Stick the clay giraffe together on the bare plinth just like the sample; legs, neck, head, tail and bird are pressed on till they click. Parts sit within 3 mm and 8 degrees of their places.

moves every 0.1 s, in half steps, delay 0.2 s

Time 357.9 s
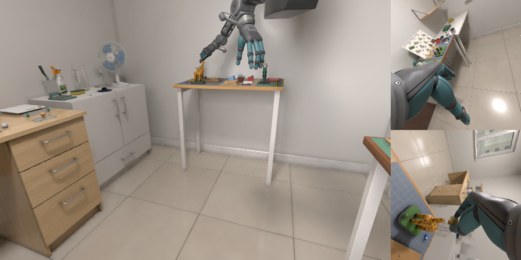C520 R512519694435570529460500408005t515532625i516559626m507545563r489543556e601410701 L545516457493600503474495596096t515512623i521394624m504394625r487393622e582415419

hold
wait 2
R501504498501502498500
R502508497502504497500
R502508497
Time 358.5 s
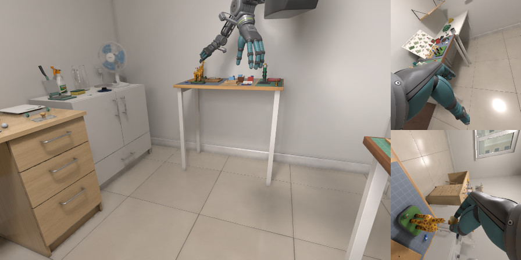C520 R511520694435570529459500409005t515532625i516559626m507545563r489543556e601410701 L545516457493600503474495596096t515512623i521394624m504394625r487393622e582415419

R501506498501502498500
R500506500
R500504500
hold
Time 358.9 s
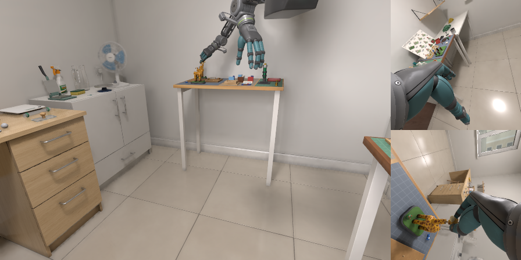C520 R512521693437571531458502409005t515532625i516559626m507545563r489543556e601411702 L545516457493600503474495596096t515512623i521394624m504394625r487393622e582415419

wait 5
R499502502
R499504502
R500504500
hold
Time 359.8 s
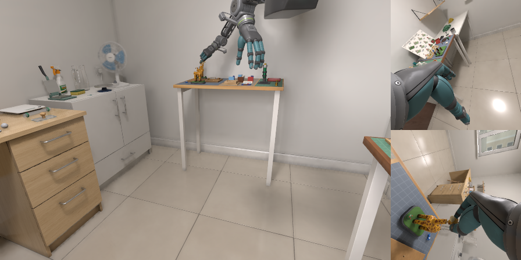C520 R512522693437571531458502409005t515532625i516559626m507545563r489543556e601412702 L545516457493600503474495596096t515512623i521394624m504394625r487393622e582415419

R500502500
R500502500
R500504500
hold
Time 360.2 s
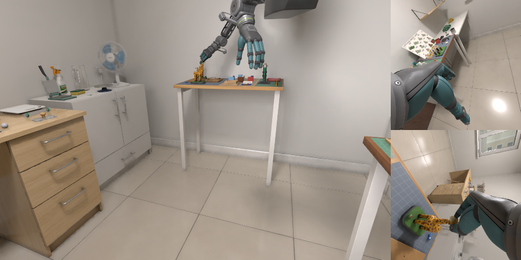C520 R512522693437571531458502409005t515532625i516559626m507545563r489543556e601412702 L545516457493600503474495596096t515512623i521394624m504394625r487393622e582415419

R500504500
hold
R500502500
hold
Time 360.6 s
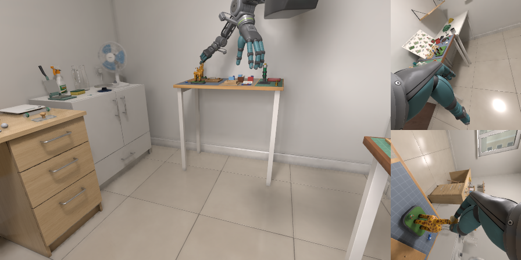C520 R512523693437571531458502409005t515532625i516559626m507545563r489543556e601413702 L545516457493600503474495596096t515512623i521394624m504394625r487393622e582415419

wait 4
Rt501506499i501493498
Rt500501500i500499500
Rt500498500i500502500
Rt500496500i500504500
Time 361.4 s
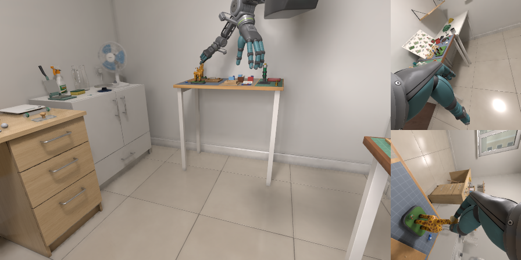C520 R512523693437571531458502409006t515532625i516559626m507545563r489543556e601413702 L545516457493600503474495596096t515512623i521394624m504394625r487393622e582415419

Rt500492499i499509499m500500502r500499502
Rt500494499m500497504r500499505
Rt500498500i500505500m500499505
Ri500501500m500498508r501499506
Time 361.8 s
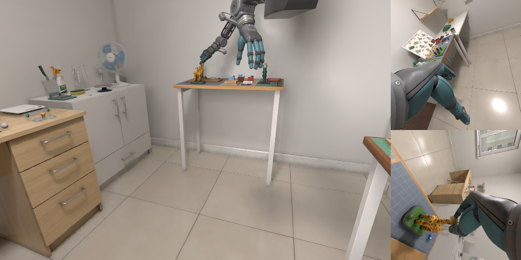C520 R512523693437571531458502409012t515527625i516564626m507545563r489542556e601413702 L545516457493600503474495596096t515512623i521394624m504394625r487393622e582415419

R500490500498502499500i500499500m500500506r501499505
R501472498497506498500m500500505r500499505
R500466500490514497500
R502478501482526495500m499501502r500500501
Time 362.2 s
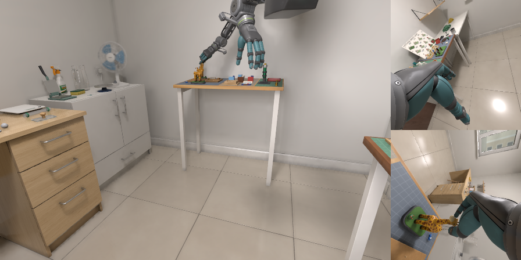C520 R512523693437571531457502410016t515525625i515569625m507543571r490541563e601413702 L545516457493600503474495596096t515512623i521394624m504394625r487393622e582415419

R504492500477534492500
R504496500475536491500
R503496502477536492500
R502496504478536490500
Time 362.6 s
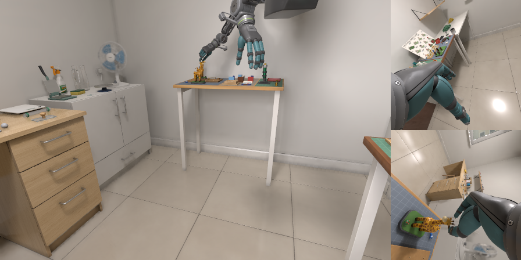C520 R513518693446578533442494419016t515525625i515568625m506544574r490540566e602408701 L545516457493600503474495596096t515512623i521394624m504394625r487393622e582415419

R503496502476536489500
R503496502475536491500
R502496504477536492500
R502496504477538492500
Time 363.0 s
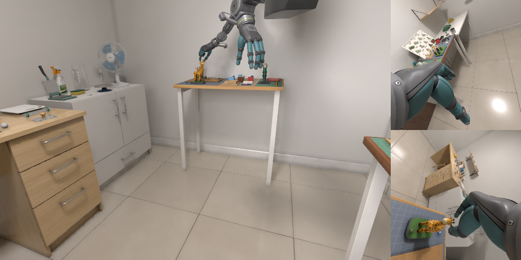C520 R514518694461587531421487440016t515525625i515568625m506544574r490541566e604407701 L545516457493600503474495596096t515512623i521394624m504394625r487393622e582415419

R502496504477538492500
R502496504477536492500
R504496505479532493500
R503498502483526493500
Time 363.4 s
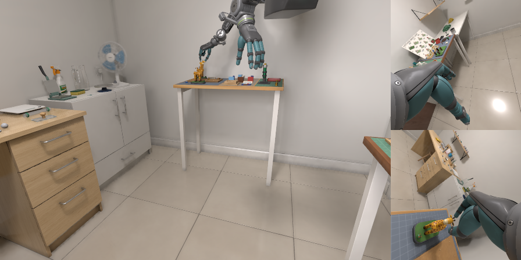C520 R515517694475594524407484466016t515525625i515568625m506544574r490541566e602404700 L545516457493600503474495596096t515512623i521394624m504394625r487393622e582415419

R502500501489518496500
hold
R502500501498502499500
hold
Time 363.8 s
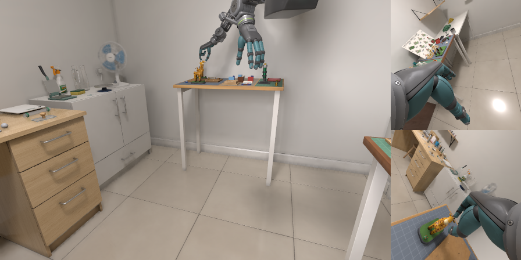C520 R516517695484597516402486487016t515525625i515568625m506544574r490541566e600401699 L545516457493600503474495596096t515512623i521394624m504394625r487393622e582415419

hold
hold
hold
hold
R500504500
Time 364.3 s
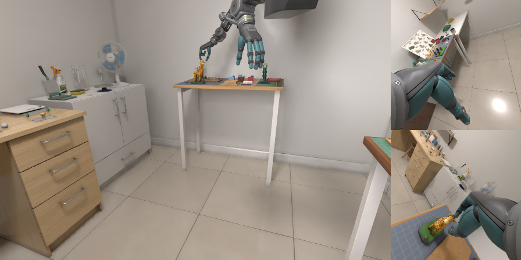C520 R516517695484598516402486488016t515525625i515568625m506544574r490541566e600400699 L545516457493600503474495596096t515512623i521394624m504394625r487393622e582415419

R500506500
R499506502
R499506502
R503508499
R505512499
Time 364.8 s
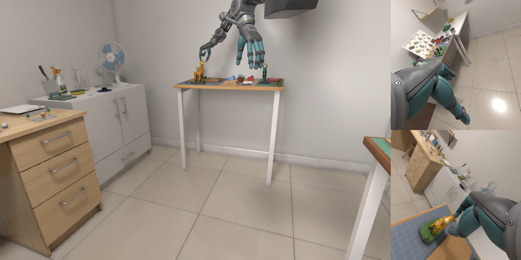C520 R516518695484598516402486488016t515525625i515568625m506544574r490541566e600401699 L545516457493600503474495596096t515512623i521394624m504394625r487393622e582415419

R508516498
R508518498
R509520496
hold
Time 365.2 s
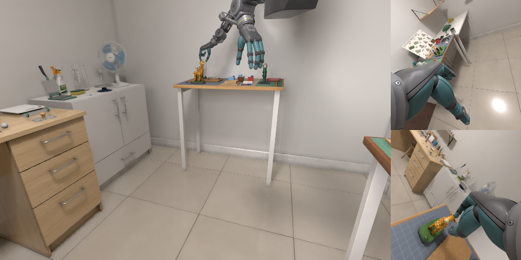C520 R516518695483597516402485488016t515525625i515568625m506544574r490541566e600402700 L545516457493600503474495596096t515512623i521394624m504394625r487393622e582415419

Ri500501501
hold
R508516498
R507514499
R505512499
R504510500
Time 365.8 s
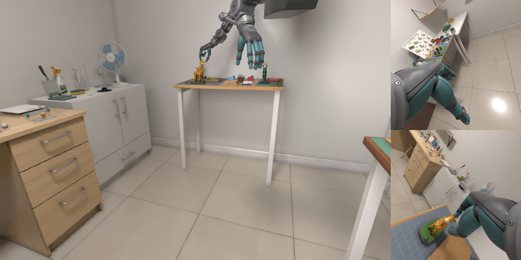C520 R516518695482597516402484488016t515525625i515568625m506544574r490541566e600403700 L545516457493600503474495596096t515512623i521394624m504394625r487393622e582415419

hold
hold
R502500501
R499490502
R499476511501504498500
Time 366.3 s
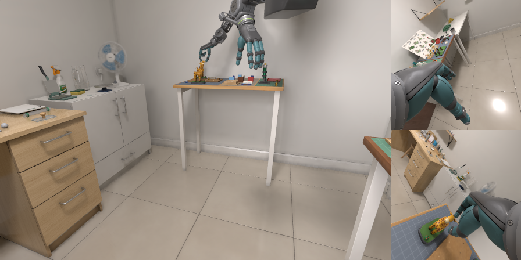C520 R516518695483597516402485488016t515525625i515568625m506544574r490541566e600402700 L545516457493600503474495596096t515512623i521394624m504394625r487393622e582415419

R503472523502506497500i500499500
R515506543505512496500
R522544563506516494500e485520505
R523566573505518491500
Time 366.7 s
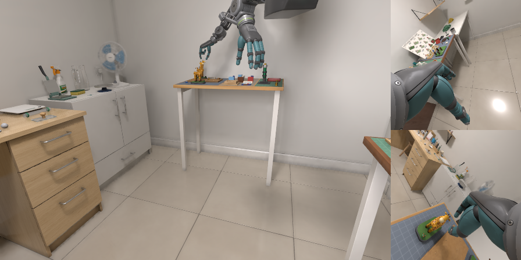C520 R517514698486597517401487491016t515525625i515569626m506544574r490541566e600398698 L545516457493600503474495596096t515512623i521394624m504394625r487393622e582415419

R523568577505518491500
R524570576505518491500
R525570574505518491500
R523570573503516490500
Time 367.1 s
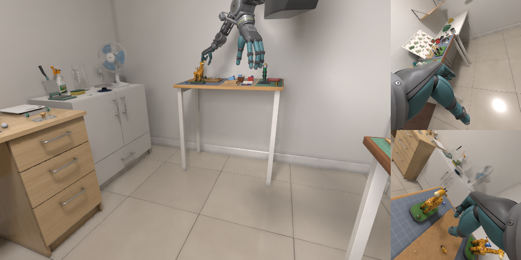C520 R522528714494597522400493504016t515525625i515569626m506544574r490541566e597405700 L545516457493600503474495596096t515512623i521394624m504394625r487393622e582415419

R522568570503514490500
R518556557502512492500
R514540540502508497500
R507520525501504498500
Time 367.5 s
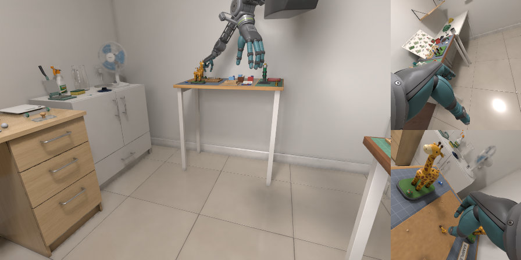C520 R527543730504597524401500515016t515525625i515569626m506544574r490541566e597420702 L545516457493600503474495596096t515512623i521394624m504394625r487393622e582415419

R503508511
hold
hold
hold
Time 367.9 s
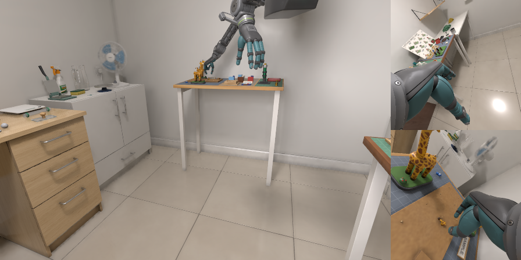C520 R528547734506597524402501518016t515525625i515569626m506544574r490541566e599427703 L545516457493600503474495596096t515512623i521394624m504394625r487393622e582415419

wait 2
R499514495502500501500t500504499i500495499
R502520501503500502500t500509498i501491498m500500498r500500498e544554500
R507528504502498501500t500503499i500496499m501500500r500499500e557570493
R500534500t500499500i500502500m500500501r500500501e541572489
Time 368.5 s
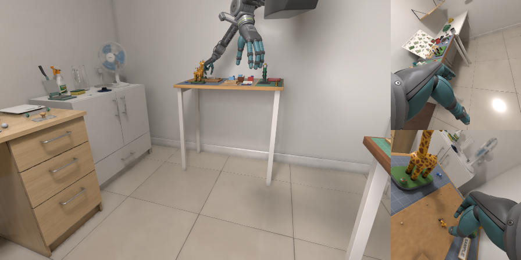C520 R528549733505597525402501517013t515527624i515566625m506544574r490541566e601429703 L545516457493600503474495596096t515512623i521394624m504394625r487393622e582415419

R495542493502496501500i499504501e519564488
R494536494t500498501
R498526499
hold
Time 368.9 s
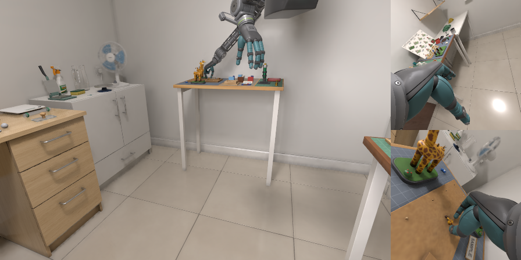C520 R528556733504596526401500516012t515528624i515566625m506544574r490540566e609443701 L545516457493600503474495596096t515512623i521394624m504394625r487393622e582415419

R503506499500500500500
hold
Rt500502500
Rt500507500i500495500
hold
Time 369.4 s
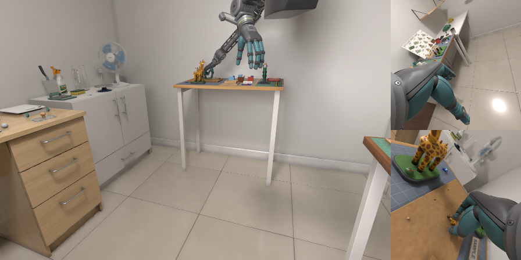C520 R527557733504596526401500516013t515527625i515566625m506544574r490540566e609446700 L545516457493600503474495596096t515512623i521394624m504394625r487393622e582416419

Ri500494500
R503508502t501508499i501494500
Rt501509499i501494500
Ri501493500
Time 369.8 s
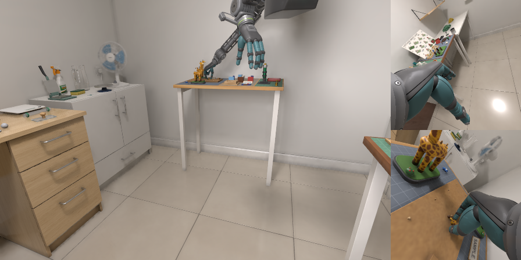C520 R527557733504596526401500516009t514528625i515561626m506544574r490540566e609446700 L545516457493600503474495596096t515512623i521394624m504394625r487393622e582416419

Rt501508499i501493499
Rt500504499i500496499
Rt501509497i501493497m500500498r500500498
Rt501511496i502490496m500500497r500500497
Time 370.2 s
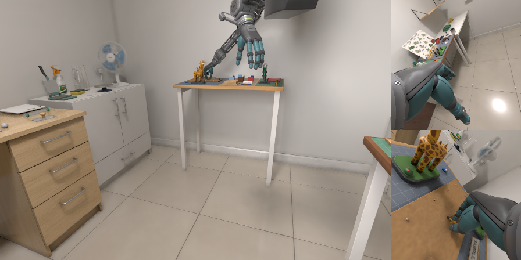C520 R527557733503596526401499515002t515533625i516557626m506544574r490540566e609446700 L545516457493600503474495596096t515512623i521394624m504394625r487393622e582416419

Rm500500497
Rt501511497i502489496m500500497r500500497
Rm500500497r500500497
hold
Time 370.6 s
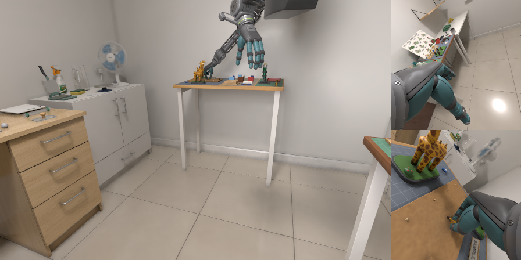C520 R526557734503596527401499515001t515534624i516557626m506544571r490541563e609446700 L545516457493600503474495596096t515512623i521394624m504394625r487393622e582416419

Rm500500497r500500497
R510504499
R508484498499502497500m500500497r500501497
R505462496499508497500
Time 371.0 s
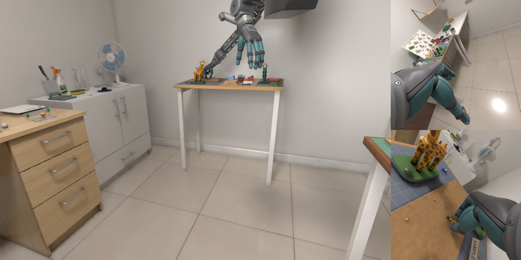C520 R526557733503596527401499515001t514534624i516557626m506544568r490541560e609447700 L545516457493600503474495596096t515512623i521394624m504394625r487393622e582416419

R486446485500524500500t502509498i501490497m500500497r500501498
R474446469498540499500t502506498i501493498r500501499
R468450459498548499500m501500500r500500501
R466454462500548500500t501507498m500500502r500500502
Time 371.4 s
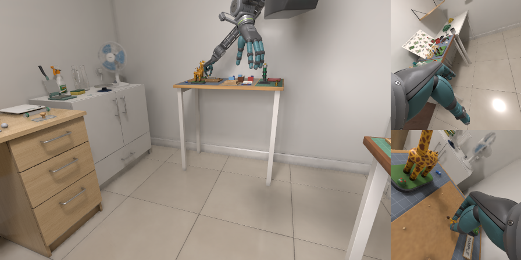C520 R526549731507596525404500528001t515534625i516557626m506544565r490542557e609439702 L545516457493600503474495596096t515512623i521394624m504394625r487393622e582416419

R465458464500548500500t501508498i501492498
R465462464499550497500t501509498i501491497m500500501
R465466461499550497500t501508498i501492497
R465468461500550500500t501507499i501493498
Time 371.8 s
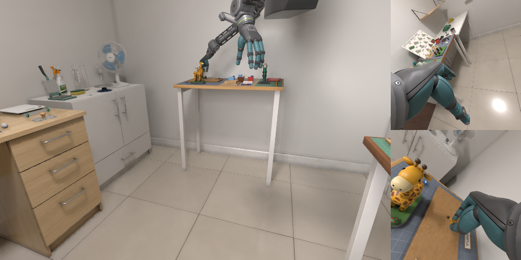C520 R519539723515597521420500561002t515534625i516557626m506544566r490542559e608441701 L545516457493600503474495596096t515512623i521394624m504394625r487393622e582416419

R465472464500550500500i501494498
R465474464501548498500m500500501r500500501
R464476463501548498500
R465480464500550500500
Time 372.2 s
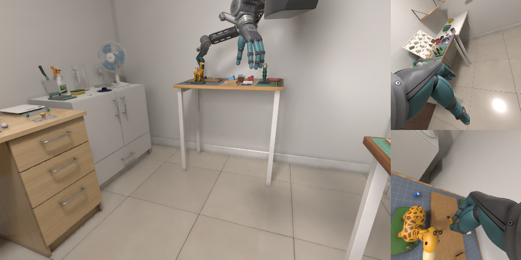C520 R511533714522597513448500586002t515534625i516557626m507544566r490542559e603458696 L545516457493600503474495596096t515512623i521394624m504394625r487393622e582416419

R465486464500550500500
R466494467501548498500
R465504464501548498500
R467514465501546498500
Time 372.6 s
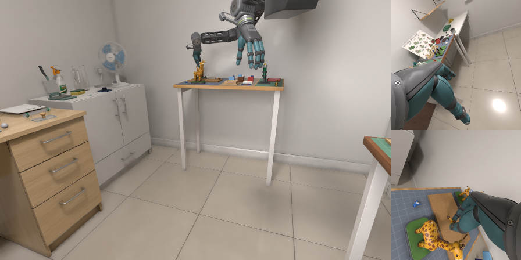C520 R504529706525597504483501599002t515534625i516557626m507544567r490542560e590471686 L545516457493600503474495596096t515512623i521394624m504394625r487393622e582416419

R476526473500534500500
R487532486500522500500
R496524495
R498510499500504500500
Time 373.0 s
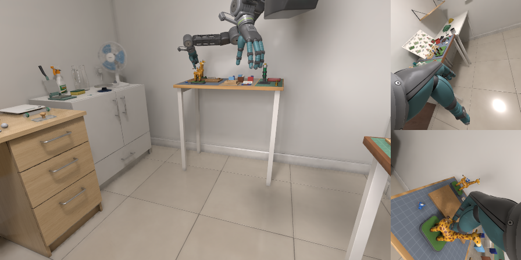C520 R498532699525597496513501599002t515534625i516557626m507544567r490542560e575478675 L545516457493600503474495596096t515512623i521394624m504394625r487393622e582416419

hold
hold
R500500500
hold
Rt500506498r500499501
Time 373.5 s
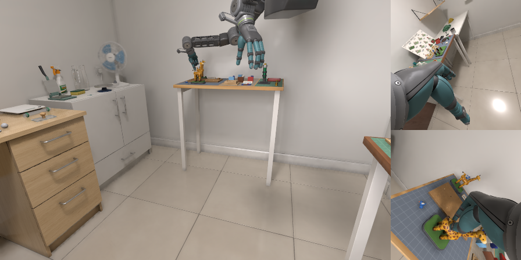C520 R497534699525597496516500599002t515534625i516557626m507544567r490542560e573479673 L545516457493600503474495596096t515512623i521394624m504394625r487393622e582416419

hold
hold
R498496503502502501500
R494492506503502502500
R494494506504502500500
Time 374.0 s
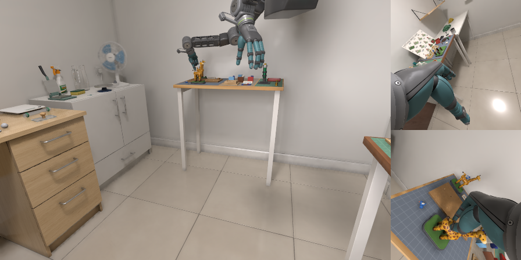C520 R497534699525597496516500599002t515534625i516557626m507544567r490541561e573479673 L545516457493600503474495596096t515512623i521394624m504394625r487393622e582416419

R495498504504502500500
R496500502
R498500503502502501500
R499500502
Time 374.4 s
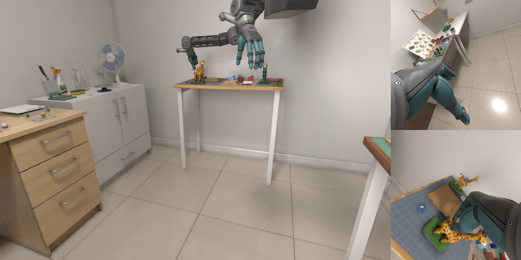C520 R496533700524597498518498598002t515534625i516557626m507544567r490541561e571478672 L545516457493600503474495596096t515512623i521394624m504394625r487393622e582416419

hold
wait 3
R500504500
R500506500
R500506500
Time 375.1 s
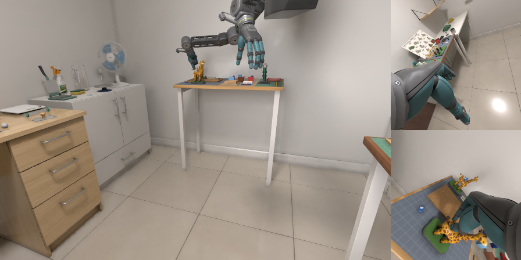C520 R496533701524597498519497598002t515534625i516557626m507544567r490541561e571478672 L545516457493600503474495596096t515512623i521394624m504394625r487393622e582416419

R500506500
R500508500
R500508500
hold
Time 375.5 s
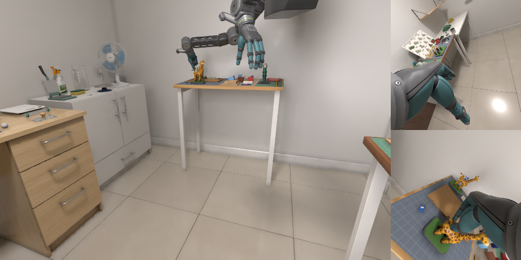C520 R496535701524597498519497598002t515534625i516557626m507544567r490541561e571478672 L545516457493600503474495596096t515512623i521394624m504394625r487393622e582416419

hold
hold
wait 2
Rt500503499i500497499
Rt501500500i500499500
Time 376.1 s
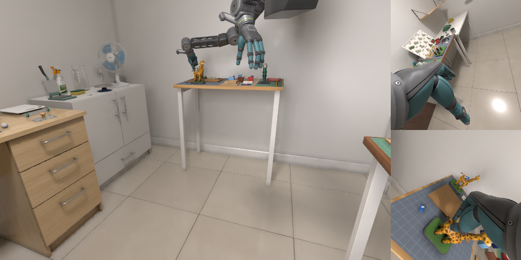C520 R496536701524597498519497598002t515534625i516557626m507544567r490541561e571479671 L545516457493600503474495596096t515512623i521394624m504394625r487393622e582416419

Rt500498500i500502500
Rt500496500i500504500
Rt500493499i499509499m500500502r500500501
Rt500496499i499507499m500499503r500499503
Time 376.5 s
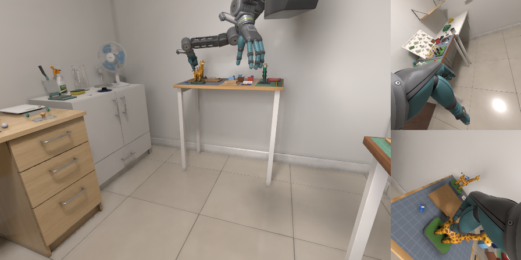C520 R496536701524597498519497598004t515532625i516558626m507544567r490541561e571479671 L545516457493600503474495596096t515512623i521394624m504394625r487393622e582416419

Rt500499500m500498504r500499504
Ri500501500m500499504
R499494497502500504500r500500502
R500486491505498507500
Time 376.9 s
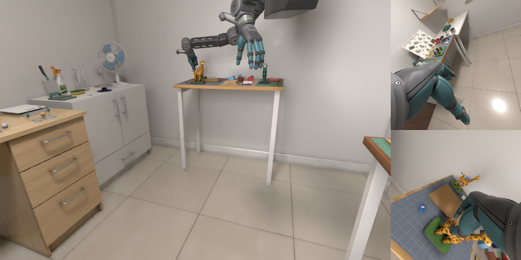C520 R496536701524597498519497598011t515528624i515565625m507543571r490540564e571479671 L545516457493600503474495596096t515512623i521394624m504394625r487393622e582416419

R502484485510498515500i500499500m499501502r500500501
R503488479518498524500
R502494476520498525500
R502498480514498520500e528506507
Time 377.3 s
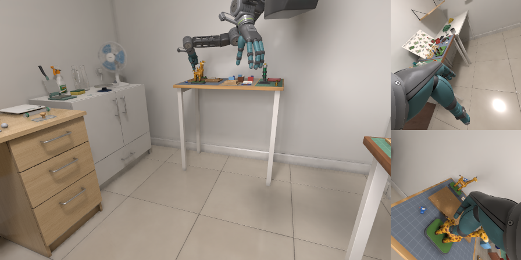C520 R496533698515599504518493598011t515528625i515565625m506543574r490540566e574480673 L545516457493600503474495596096t515512623i521394624m504394625r487393622e582416419

R500500488509500512500e515500506
R500500496505500507500
hold
R500500500
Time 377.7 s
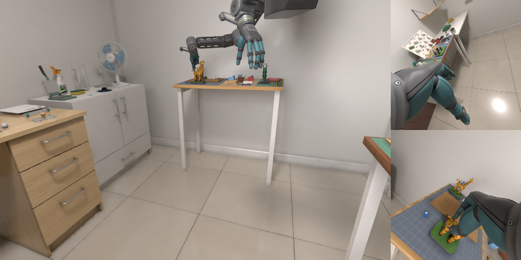C520 R495533695502599514518486597011t515528625i515565625m506544574r490540566e580481674 L545516457493600503474495596096t515512623i521394624m504394625r487393622e582415419

hold
hold
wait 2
R500504500
R500506500
